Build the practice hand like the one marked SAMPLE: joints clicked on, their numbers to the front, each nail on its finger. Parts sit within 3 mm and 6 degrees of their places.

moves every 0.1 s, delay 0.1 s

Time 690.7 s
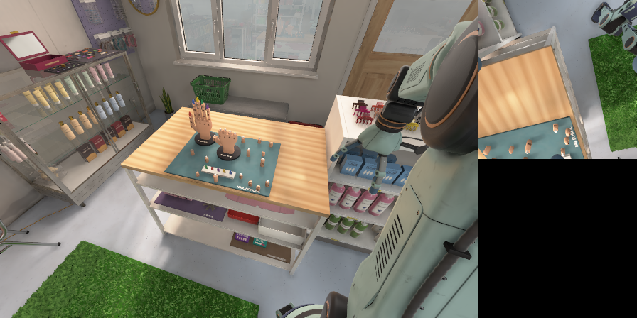C543 R594603352501600500410500456142t500418647i571541647m429541647e550513282

hold
B501501498
B504504494
B508508489
B513513483
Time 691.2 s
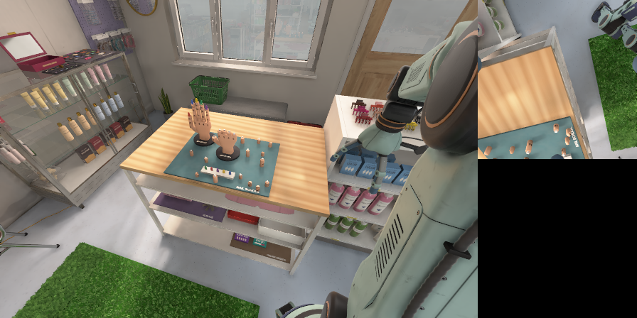C543 R594603352500600500410500456142t500418647i571541647m429541647e550513282

B517517477
B520520471
B523522466
B527525462
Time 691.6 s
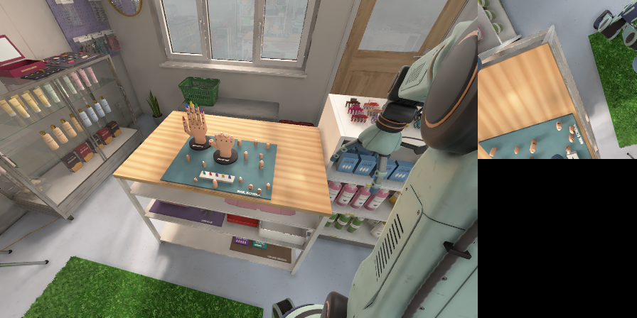C543 R594603352500600500410500456142t500418647i571541647m429541647e550513282

B530528458
B533531455
B535533451
B537535449
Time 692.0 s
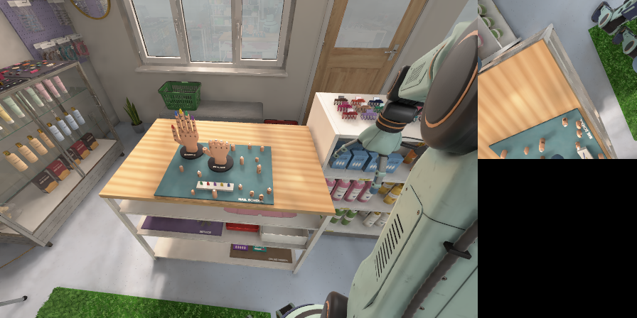C543 R594603352500600500410500456142t500418647i571541647m429541647e550513282

B538536447
B539536446
B539536446
B539536446
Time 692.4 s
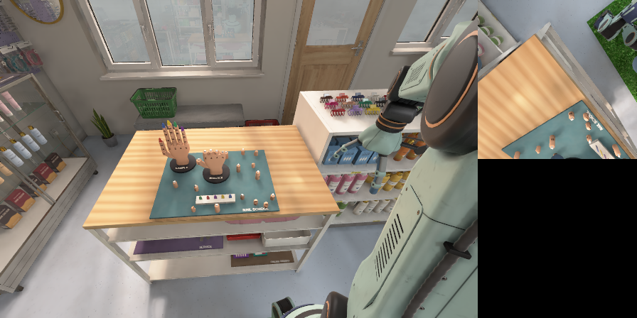C543 R594603352500600500410500456142t500418647i571541647m429541647e551513282

B538535447
B538534448
B536534450
B534532453
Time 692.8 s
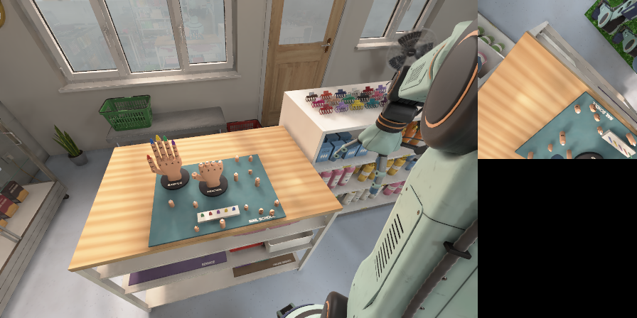C543 R594603352500600500410500456142t500418647i571541647m429541647e551513282

B531530456
B529527459
B526524464
B522521470
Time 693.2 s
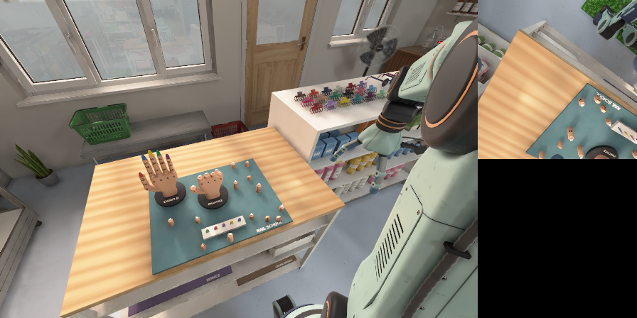C543 R594603352501600500410500456142t500418647i571541647m429541647e551513282

B518518474
B514514479
B510510485
B506506491
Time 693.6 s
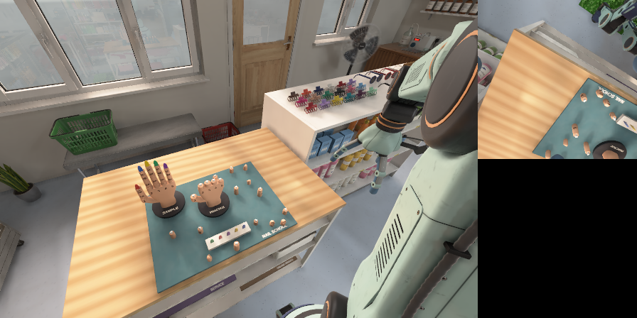C543 R594603352501600500410500456142t500418647i571541647m429541647e551513282

hold
hold
R500500499t500501500i499500500m501500500
R492502496t500512500i490494500m510494500
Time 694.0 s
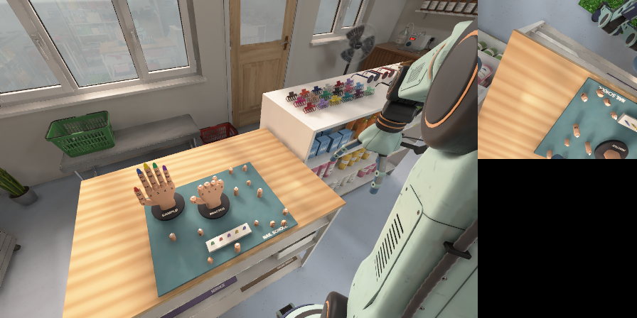C543 R594603352501600500410500456142t500418647i571541647m429541647e550513282

R483505493
R474507488500498500500t500510499i491495499m509495499
R467509485500495500500t500507499i491495499m509495499
R460510482500493500500t500506500i490495500m510495500
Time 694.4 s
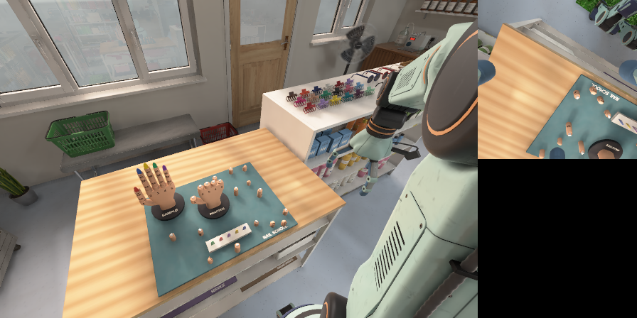C543 R583606347501600500412501453118t500433646i558533647m442533647e546511276

R458512480500491501500t500505500i490494500m510494500
R458513480500490501500t500506500i495497500m505497500
R458513480500491501500t500507500i496497500m504497500
R457513480500491501500t500508500i497498500m503498500
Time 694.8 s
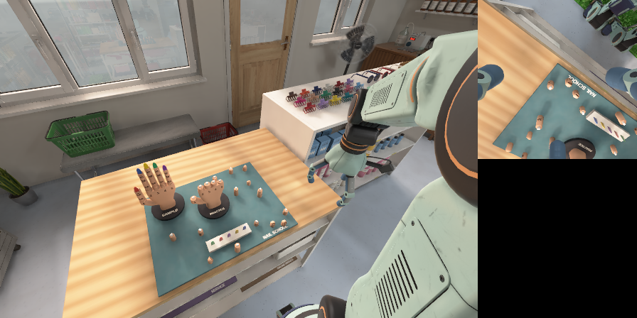C543 R565612339501600500419501441099t500440646i549528647m451528647e541509265

R459514481500491501500t500501501i493496500m507496500
R465514484500494501500t500516500i474485496m526485496
R472514488499497501500t500502500i499500500m501500500
R483512493t500501499i502501500m498501500
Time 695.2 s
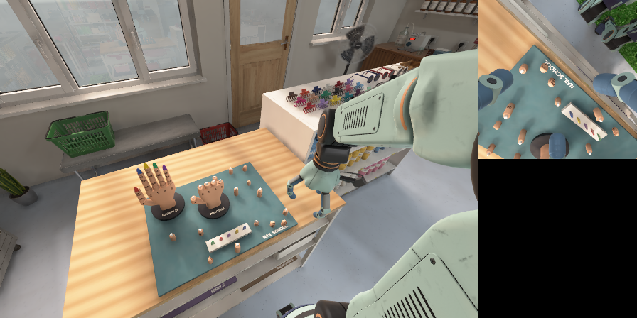C543 R549618332500600500425500434068t500452647i533519646m467519646e540509259

R492510496i512507501m488507501
R498506499i507504500m493504500
Rt500499500
R500500500
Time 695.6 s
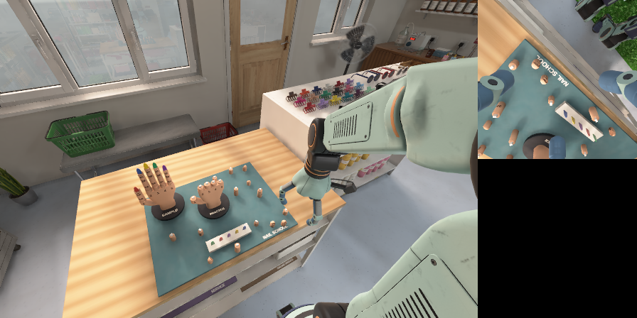C543 R547621331500600500425500434089t500447646i545526646m455526646e541509260

hold
R499500501t500506500i495497500m505497500
R495502508t500512500i489494500m511494500
R489505517500501500500t500512500
R483508526500507500500t500512500i490494500m510494500
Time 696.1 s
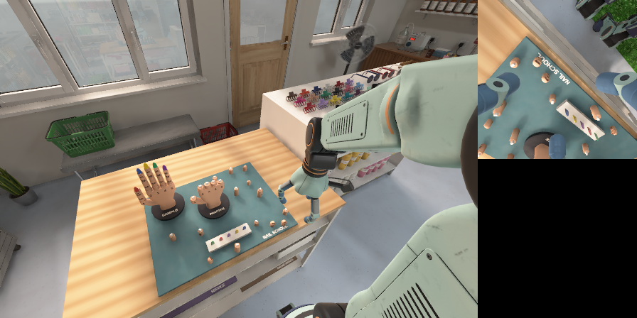C543 R545622335500600500425500434070t500457647i537522646m463522646e541509264

R478509531500515500500t500512500i490494500m510494500
R476509531500526500500t500504499i495497499m505497499
R476509529501536500500t500518494i477487491m523487491
R479509525501541500500t500505499i494497499m506497499
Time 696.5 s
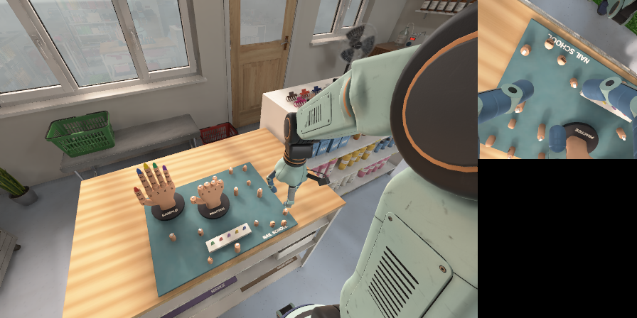C543 R535626348500600500406500465043t500470645i525515645m475515645e540512278

R481508522500542501500t500518494i479488491m521488491
R481507521500542501500t500494503i508504504m492504504
R481506520500542500500
R481507519500542500500
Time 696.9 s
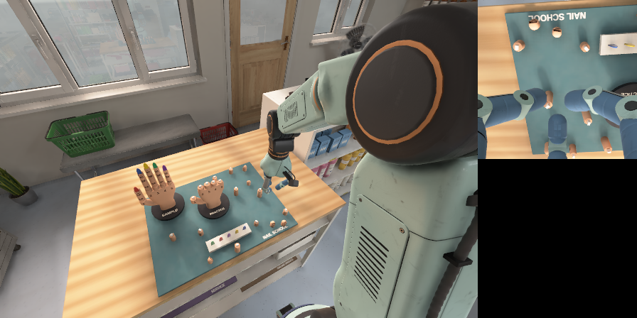C543 R527629357500600500404500527034t500474645i521512645m479512645e537515288

R481508519500542500500
R481507519501542500500
R481507519501542500500
R480507518500542501500
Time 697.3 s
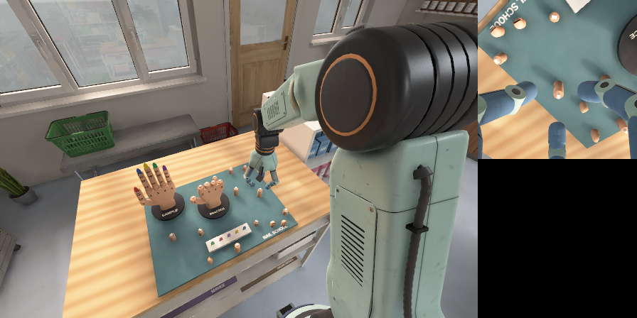C543 R519632366501600500438500579044t500470646i526515646m474515646e533519296

R480508518500542501500
R480508518500542500500
R479508518500542500500
R479508518500542500500
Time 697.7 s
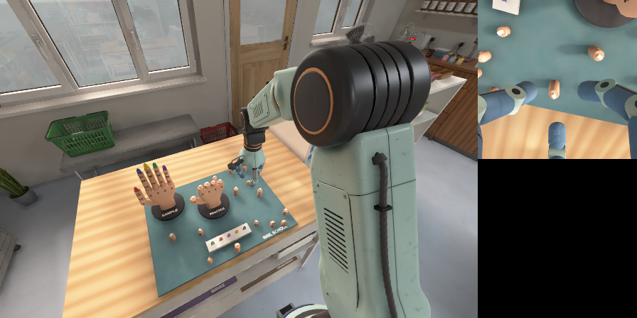C543 R510636374501600500497500600044t500470646i526515646m474515646e529525304

R479508517500542500500
R479508517501543500500
R478508516501542500500
R479508515500541501500
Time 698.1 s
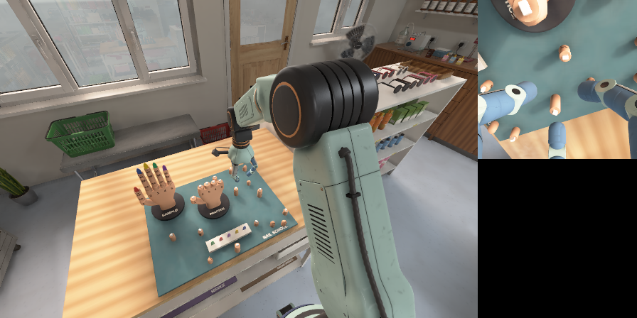C543 R500639381501600500556500583044t500470646i526515646m474515646e524531311

R478509515500542501500
R478509516500542500500
R478510515500542500500
R476511515501542500500
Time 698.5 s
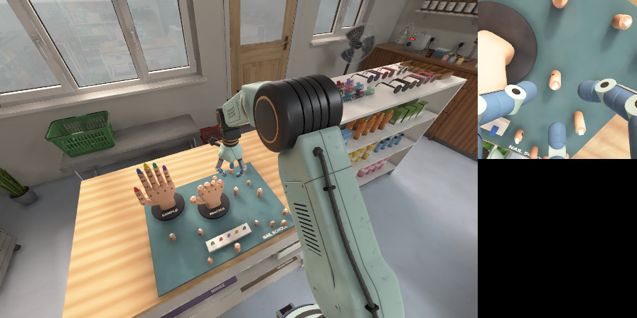C543 R491643388500600499594500533044t500470646i526515646m474515646e519539318

R474512516501540500500
R471516518500537500500
R468519518500530500500
R472521515500518500500
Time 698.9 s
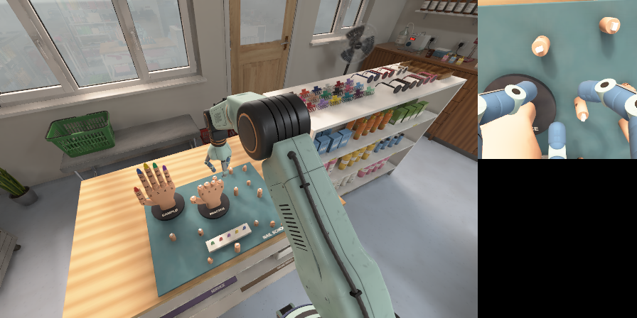C543 R478650396501600499598499480044t500470646i526515646m474515646e512551325

R477522511501508501500
R487518506
R495512502
R500505501500500500500
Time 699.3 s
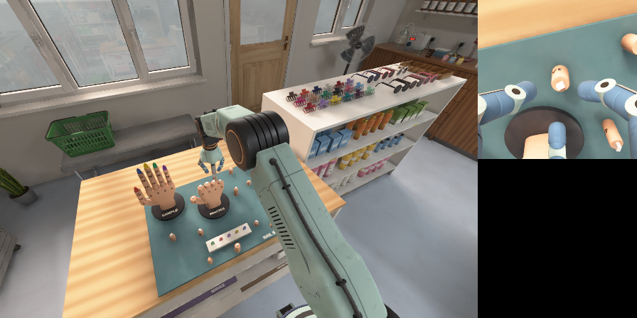C543 R472657399500600500596500473044t500470646i526515646m474515646e508559328

R500501500
R500500500
hold
R501501500t500504500i496498500m504498500
R502508501
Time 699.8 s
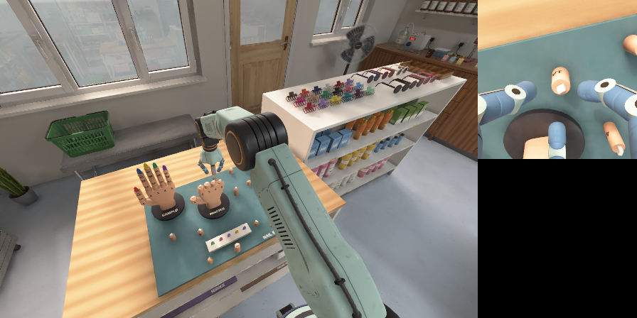C543 R472658399500600500596500473043t500471646i526515646m474515646e508559328

R503515502500501500500t500504500
R502519502t500504500i496498500m504498500
R501519501500501500500t500504500i496498500m504498500
R501514500t500504500m504498500
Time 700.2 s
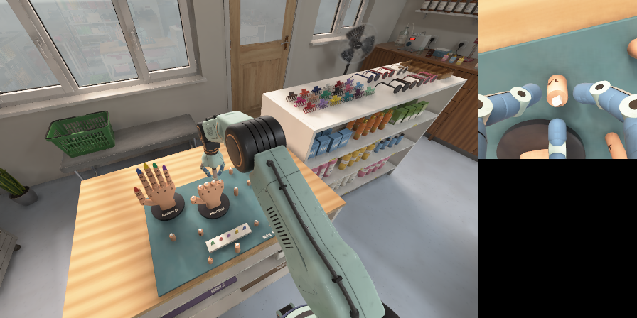C543 R473665399500600500596500472032t500476646i521512646m479512646e508563330

R501509500t500504500i496498500m504498500
Rt500504500i496498500m504498500
Rt500504500i496498500m504498500
Rt500504500i496498500m504498500
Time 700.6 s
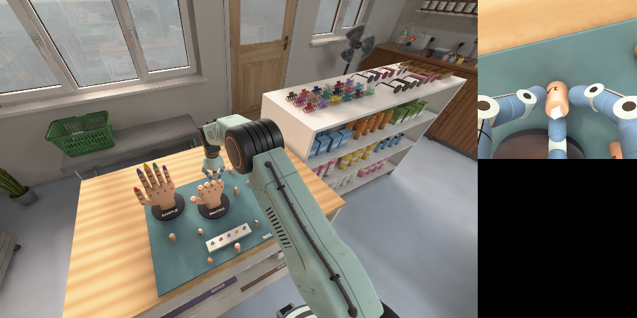C543 R473667400500600500596500471022t500481646i517510646m484510646e508564331

Rt500504500i496498500m504498500
Rt500501500i500499500m500499500
Rt500506497i492495496m508495496
R500499500t500513493i484490490m516491490
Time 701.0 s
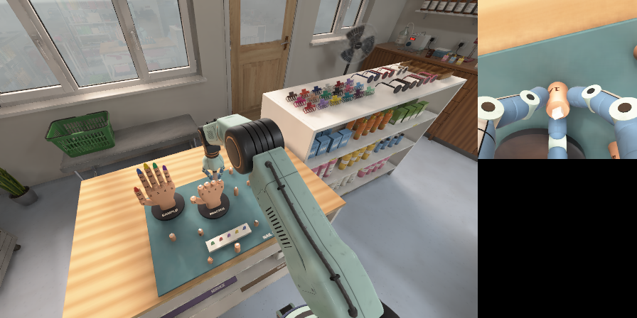C543 R473667400500600500596500472019t500483647i515509647m485509647e507564331

R499490500t500517491i479487486m521488486
R499479500500498500500
R498470499500489500500m519489488
R497466497500479500500
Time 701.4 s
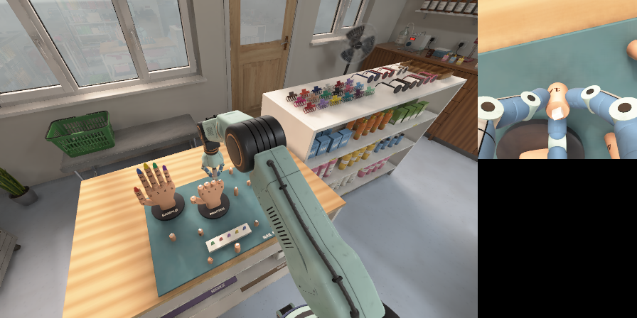C543 R473660399500600500598500478016t500484646i514509646m487508645e508560329

R495466496500468500500
R494471496500461500500
R493475495500458500500
R492475493500457500500
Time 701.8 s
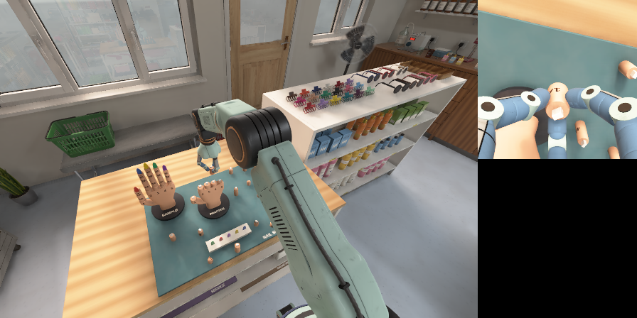C543 R470646398500600500595500532016t500484646i514509646m487508645e508554325

R490477491500457500500
R489479489500457500500
R488481487500457500500
R488483485499457500500
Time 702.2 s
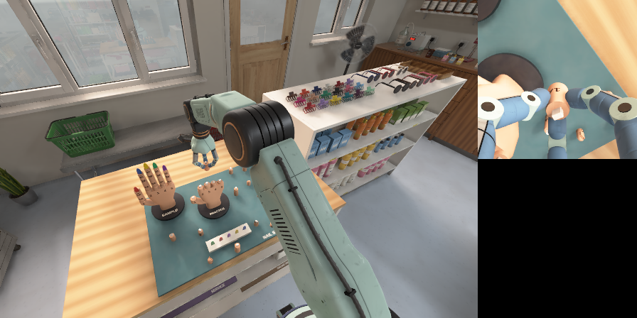C543 R466637393500600500556499583016t500484646i514509646m486508645e508549321

R488485482499457500500
R488488480500457500500
R489491478500458500500
R490493477500458500500
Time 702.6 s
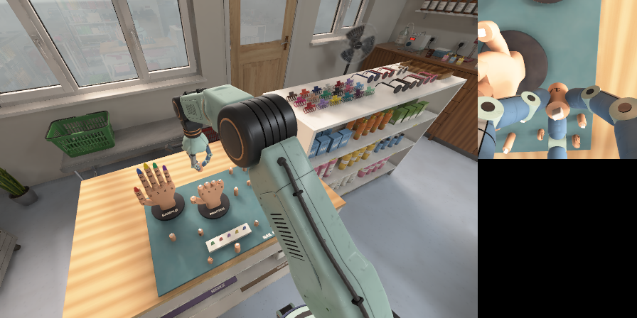C543 R460632384501600500496500600016t500484646i514509646m486508645e506543315

R492495476500457500500
R493497475499457500500
R495499473499458500500m519490489
R497501470499461500500
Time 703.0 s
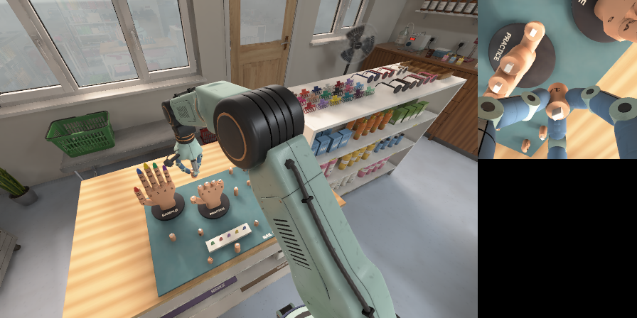C543 R457630373501600500437501577016t500484646i514509646m487508645e507537309

R500504468500471500500
R502507469500482500500
R503509478499491500500
R502509488
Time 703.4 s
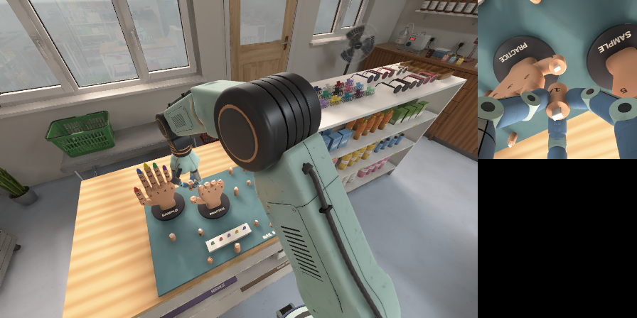C543 R458633361501600500416501554016t500484646i514509646m487508646e508531303

R501506496
Ri481487488
hold
hold
hold
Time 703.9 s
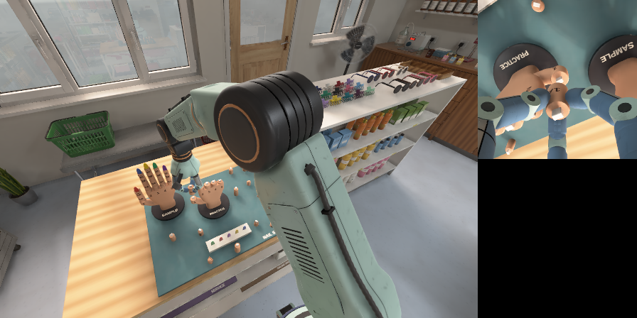C543 R458634360501600499416501554016t500484646i514509646m487508645e508531302

hold
R500500501
hold
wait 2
R499506500500498500500
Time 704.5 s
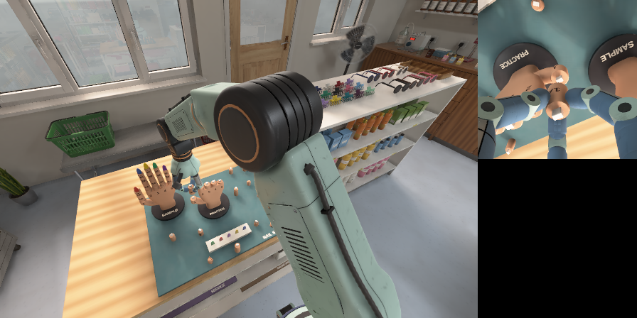C543 R458634360501600499416501554016t500484646i514509646m487508645e508532303

R498511501499497500500
R498513501498497500500
R499513501499498500500
R500512500m519491489
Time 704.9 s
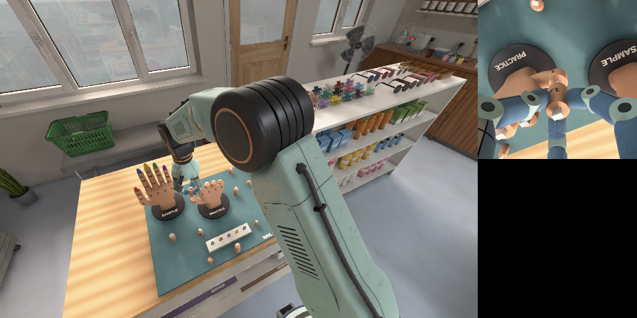C543 R457640361501600498414502550016t500484646i514509646m487508645e506534305

R500510499
R500508500
R500507500
R500504500
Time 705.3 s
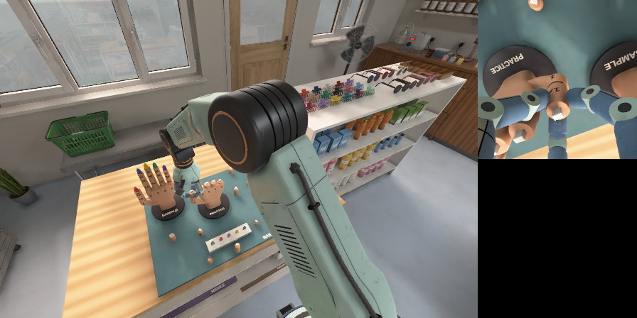C543 R457643361501600498414502550016t500484646i514509646m487508645e506535306

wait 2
R500506500t500524486i472481478m528485480
R500508500t500529481i466478470m533482472
R500511500m534481472
R500514500t500529481
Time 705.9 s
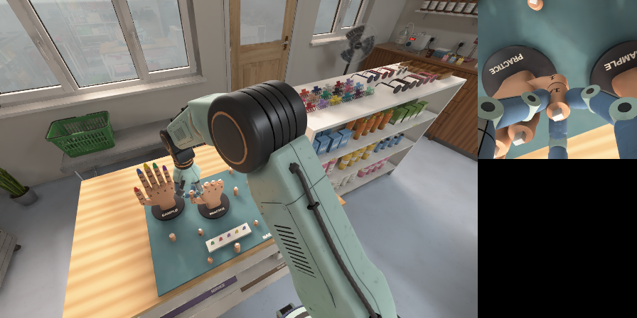C543 R457644361501600498414501550015t500485645i514508645m488508645e505536306

R500515500t500528481i465480470m533480471
R499516501
R499516501
hold
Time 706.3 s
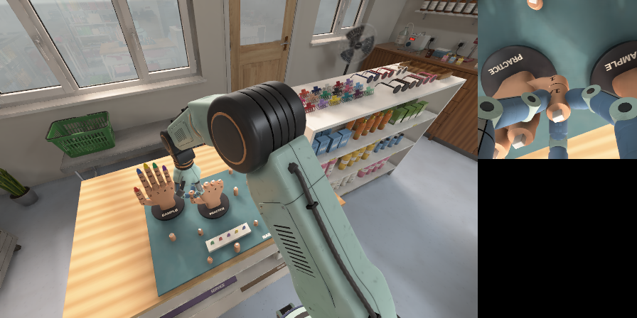C543 R457644361500600498414501550015t500485644i514508645m488508644e505536307

R500516500
hold
R500515500
R500509500
R500503500
R500500500
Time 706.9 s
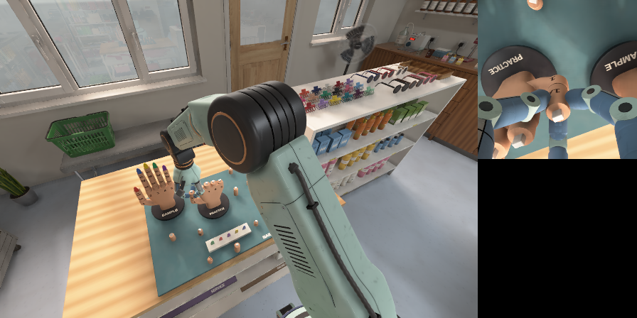C543 R457644361501600498414502550015t500485644i514509645m488508644e505536306

R500498500
R500498500
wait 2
R500499500t500515492i480488488m519489488
Rt500500499i499500500m501500500
R500491501t500498500i501501500m498501500
